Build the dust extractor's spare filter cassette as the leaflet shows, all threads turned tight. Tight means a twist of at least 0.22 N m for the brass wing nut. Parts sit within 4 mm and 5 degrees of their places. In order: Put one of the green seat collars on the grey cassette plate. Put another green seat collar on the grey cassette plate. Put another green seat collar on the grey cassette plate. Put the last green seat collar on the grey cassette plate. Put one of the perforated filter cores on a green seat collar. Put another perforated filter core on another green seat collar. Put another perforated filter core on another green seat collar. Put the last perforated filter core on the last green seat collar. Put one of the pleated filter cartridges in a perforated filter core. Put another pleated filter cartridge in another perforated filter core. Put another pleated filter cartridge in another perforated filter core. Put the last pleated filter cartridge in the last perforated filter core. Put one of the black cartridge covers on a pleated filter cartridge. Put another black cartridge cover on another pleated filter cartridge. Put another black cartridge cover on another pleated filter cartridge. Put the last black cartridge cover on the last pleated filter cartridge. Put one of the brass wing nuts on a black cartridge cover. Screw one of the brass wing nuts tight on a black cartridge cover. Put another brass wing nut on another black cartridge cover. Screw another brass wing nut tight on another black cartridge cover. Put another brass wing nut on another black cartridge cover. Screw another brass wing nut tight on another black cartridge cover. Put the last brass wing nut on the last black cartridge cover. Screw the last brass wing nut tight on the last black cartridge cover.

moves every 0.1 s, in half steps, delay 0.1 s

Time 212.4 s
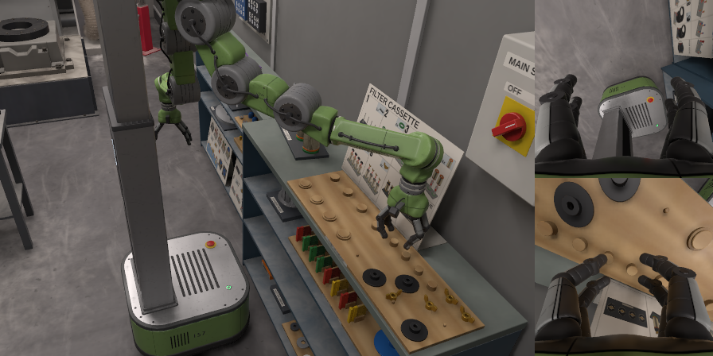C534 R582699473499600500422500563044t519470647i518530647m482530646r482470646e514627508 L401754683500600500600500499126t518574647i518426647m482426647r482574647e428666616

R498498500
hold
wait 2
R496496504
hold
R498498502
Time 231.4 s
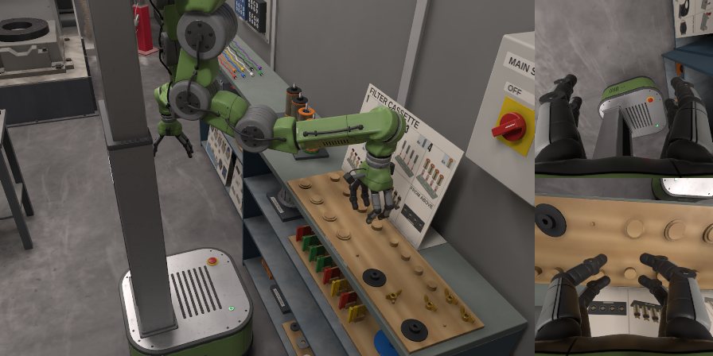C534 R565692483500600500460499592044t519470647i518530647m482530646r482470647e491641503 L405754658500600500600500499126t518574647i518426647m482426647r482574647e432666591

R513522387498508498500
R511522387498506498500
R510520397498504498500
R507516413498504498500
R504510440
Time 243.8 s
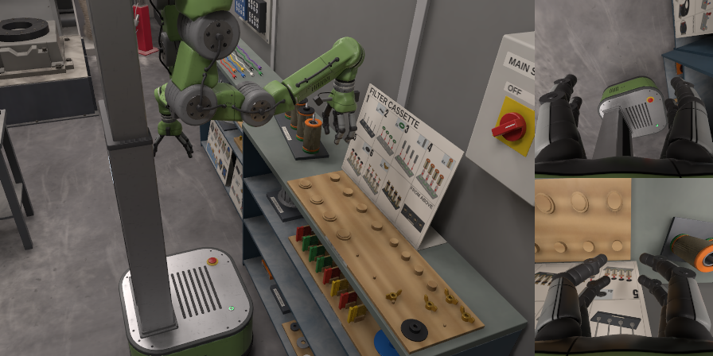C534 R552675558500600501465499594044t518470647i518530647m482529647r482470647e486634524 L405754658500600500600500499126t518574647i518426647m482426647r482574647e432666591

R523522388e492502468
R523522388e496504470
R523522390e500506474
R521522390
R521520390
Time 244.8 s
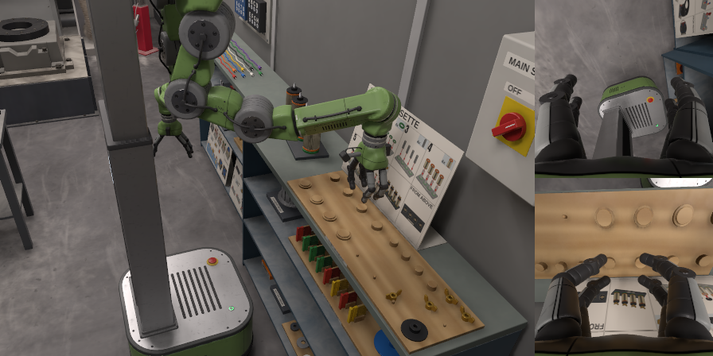C534 R565687498499600501465499594044t518470647i518530647m482529647r482470647e491637507 L405754658500600500600500499126t518574647i518426647m482426647r482574647e432666591

R523518390
R523520390
R523520390
R521520392
R523520392
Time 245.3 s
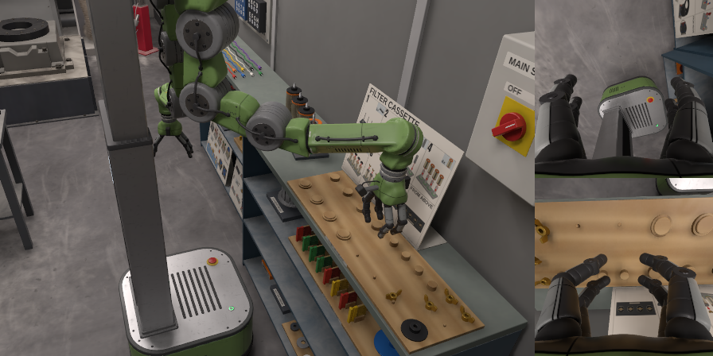C534 R571693470499600501465499594044t518470647i518530647m482530647r482470647e501635495 L405754658500600500600500499126t518574647i518426647m482426647r482574647e432666591

R523520390
R523518394
R520514405
R517512421
R511508445
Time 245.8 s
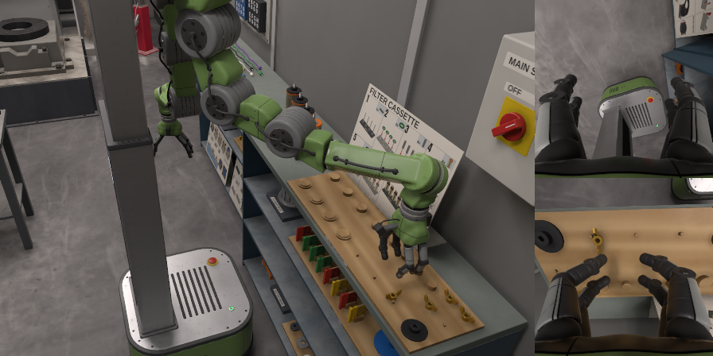C534 R577698443499600501465499594044t518470647i518530647m482530647r482470647e512630481 L405754658500600500600500499126t518574647i518426647m482426647r482574647e432666591

R506502468
R503498486
hold
hold
R498498502
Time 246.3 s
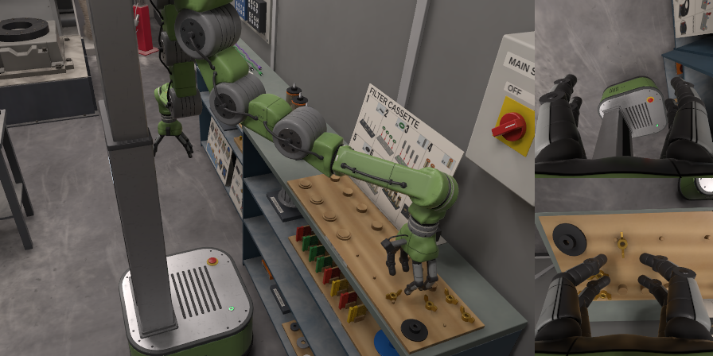C534 R578699437500600500465500594044t518470647i518530647m482530647r482470647e514628478 L405754658500600500600500499126t518574647i518426647m482426647r482574647e432666591

hold
hold
R498498502
R496498504
hold
hold
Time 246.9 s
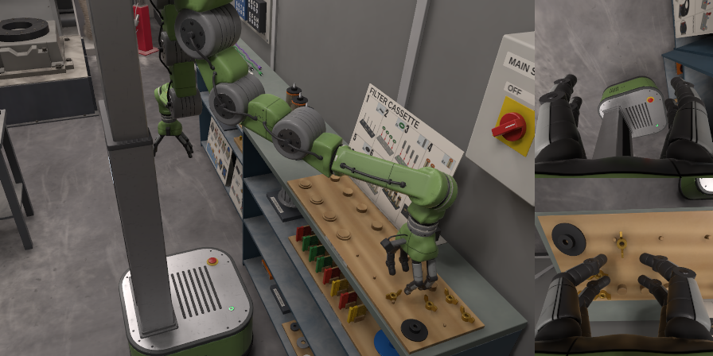C534 R578699437500600500465500594044t518470647i518530647m482530647r482470647e513629479 L405754658500600500600500499126t518574647i518426647m482426647r482574647e432666591

hold
B499496500
B497485500
B495471500
B493460500
B492454499
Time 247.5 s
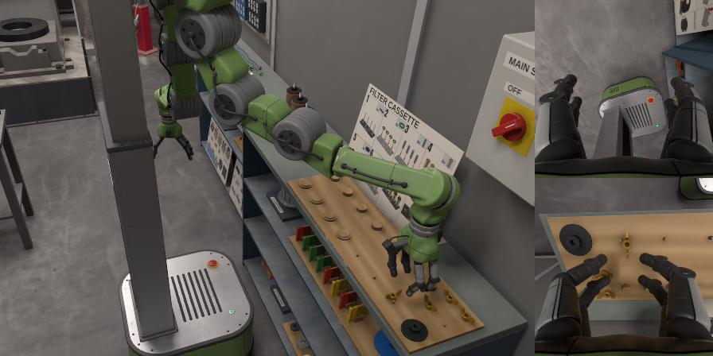C534 R579698431500600499465501594044t518470647i518530647m482530647r482470647e515629468 L406755652501600499600499499126t518574647i518426647m482426647r482574647e434666581

B492456499
B494465500
B497480500
hold
hold
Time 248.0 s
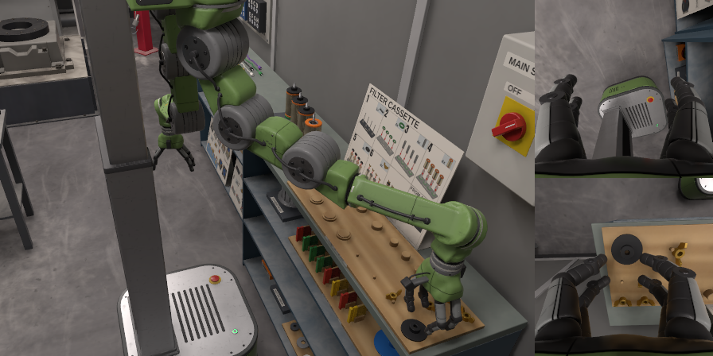C534 R583700410500600501465499594044t518470647i518530647m482530647r482470647e517629454 L410753632500600501600500498126t518574647i518426647m482426647r482574647e437666567

hold
hold
hold
hold
hold
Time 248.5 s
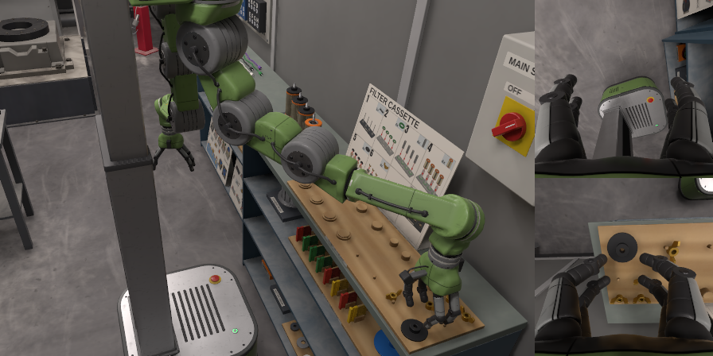C534 R582699413500600500465500594044t518470647i518530647m482530647r482470647e518629454 L410754634500600500600500498126t518574647i518426647m482426647r482574647e437666567

hold
hold
hold
hold
hold
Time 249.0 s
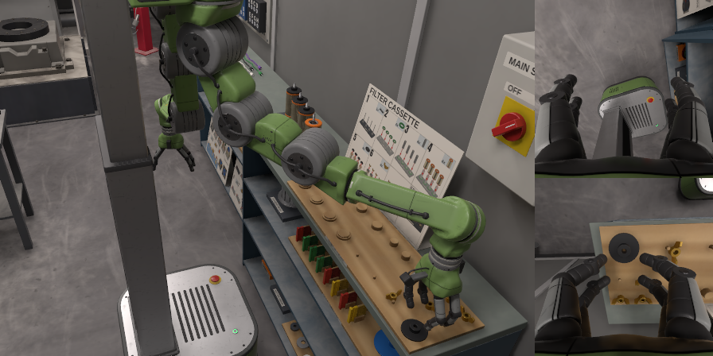C534 R582699413500600500465500594044t518470647i518530647m482530647r482470647e518629454 L410754634500600500600500498126t518574647i518426647m482426647r482574647e437666567

hold
hold
hold
R498510502t500503500i500498500m500498500r500503500
R498526502t500506500i500495500m500495500r500505500
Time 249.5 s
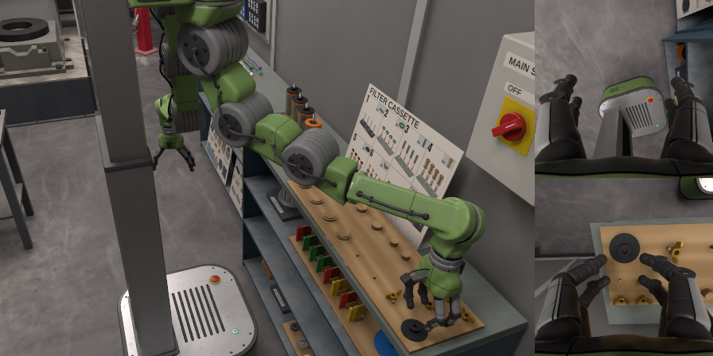C534 R582699412500600500465500594044t518470647i518530647m482530647r482470647e518629454 L410754634500600500600500498126t518574647i518426647m482426647r482574647e437666567

R498536502t500506500i500495500r500505500
R500538502t500502500i500499500m500499500r500502500
R498532502t500505498i500493498m500494498r500507498
R498520500t500501500i500498500m500498500r500502500
R498508500
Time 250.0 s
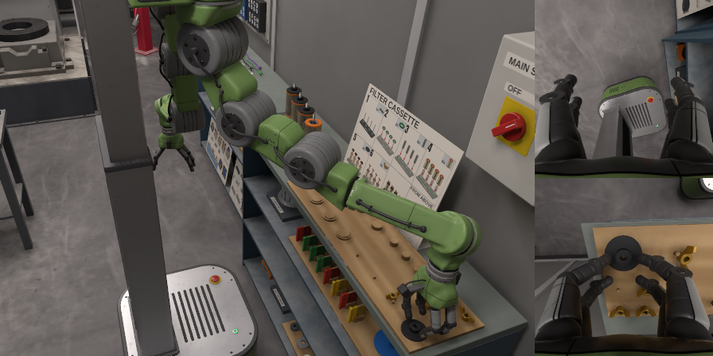C534 R583708413499600500465500594033t518476647i518525646m482525646r482476646e519631453 L410754634500600500600500498126t518574647i518426647m482426647r482574647e437666567

Rr500498501
hold
hold
Rt500502500i500499501m500498500r500503500
Rt500505500i500496501m500495500r500505500
Rr500505500
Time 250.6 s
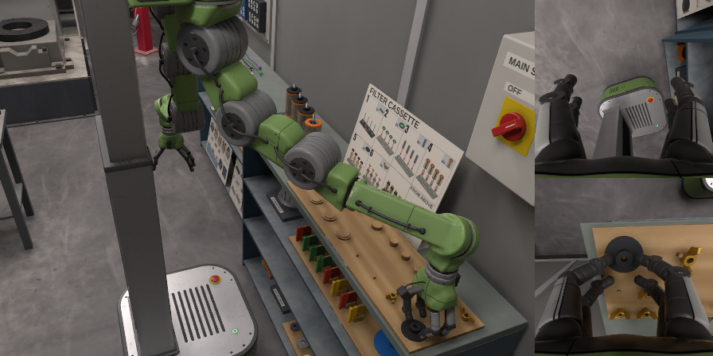C534 R583709412500600500465500594029t518478647i518523646m482523646r482477647e519631453 L410754634500600500600500498126t518574647i518426647m482426647r482574647e437666567

Rt500505500i500495500m500495500r500505500
Rt500500499i500495500m500495500r500505500
Ri500495500m500495500
Rt500503499i500497499m500498499r500503499
Rt500508498i500493497m500494497r500506497
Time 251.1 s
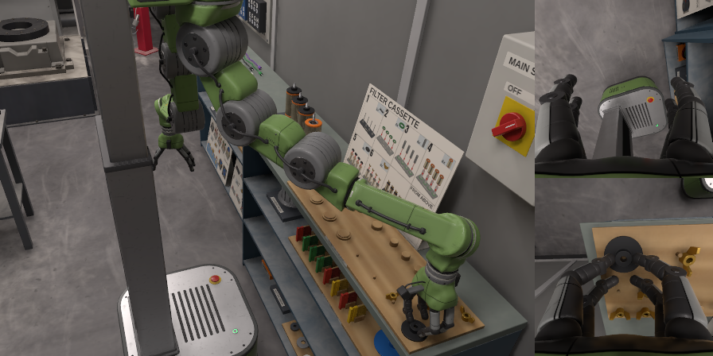C534 R583708413500600500465500594022t518480646i518518647m482515646r482485647e519631453 L410754634500600500600500498126t518574647i518426647m482426647r482574647e437666567

Rt500512497i500489496m500490496r500511495
Ri500488496r500510496
R496498502i500487496m500494498
R496482502
R496462504
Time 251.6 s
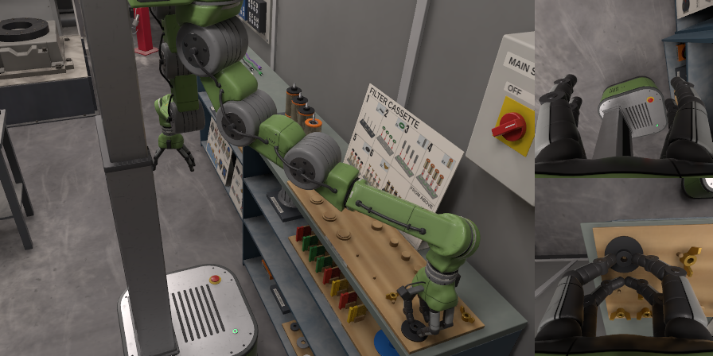C534 R582708413500600500465500594019t518483646i518518646m482507643r482494643e518631453 L410754634500600500600500498126t518574647i518426647m482426647r482574647e437666567

R495448518
R489448541
R482456571
R478464594
R475470610
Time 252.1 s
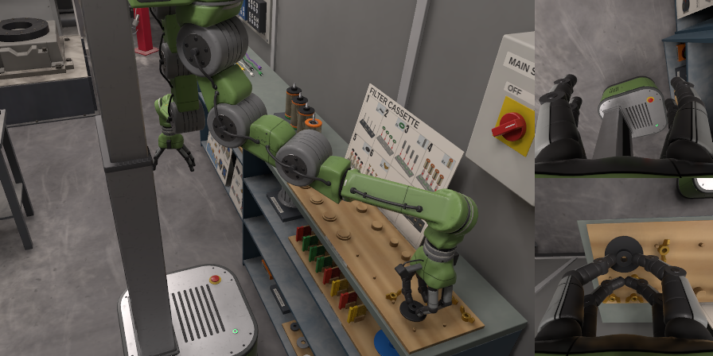C534 R580697423501600499465501594019t518483646i518518646m482507643r482494643e511634462 L410754634500600500600500498126t518574647i518426647m482426647r482574647e437666567

R473472612
R473476612
R475478612
R475478614
R475478614
